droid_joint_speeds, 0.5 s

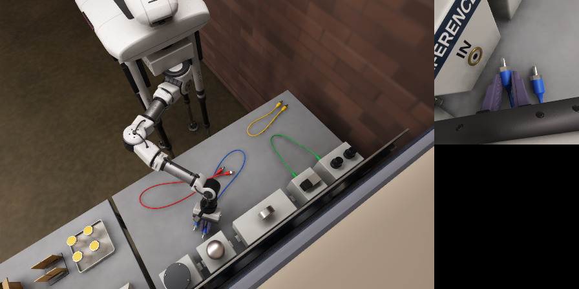R joints 63 99 -103 95 63 -73 89, 833 -254 31, 35 -43 -83, -77 -64 0, 16. Torso joints 622. Base. Camera 1042 -269 1177, -40 22 -89, 55 83 -5

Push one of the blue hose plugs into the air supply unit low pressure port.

[-0.07, 0.21, 0.21, 0.30, 0.19, -0.20, 0.10, 1.00, -0.002, 0.000, 0.000, 0.000]
